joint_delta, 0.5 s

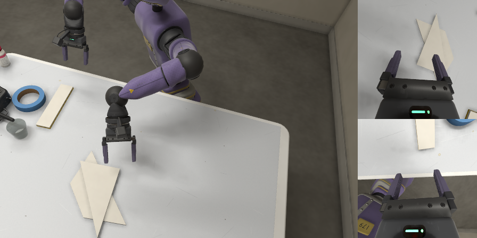R joints 140 34 -115 109 -70 59 -160, 410 -37 105, 24 26 -94, 75 -66 0, 68. L joints -12 130 10 99 75 -68 -79, 429 427 117, 28 65 -71, 92 -40 0, 68. Torso joints 154. Camera 536 824 873, -35 -47 -81, -86 49 9

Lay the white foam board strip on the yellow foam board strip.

R535528496540521512504500 L497500500500499501501500 T501
